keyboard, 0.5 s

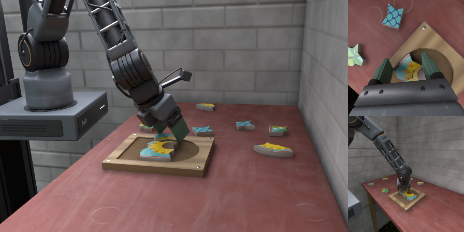R -14 269 782, 42 85 33, 62 -1 -78, 69. Camera 1176, -1 29 96, 100 3 0

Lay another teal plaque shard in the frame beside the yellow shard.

> z15
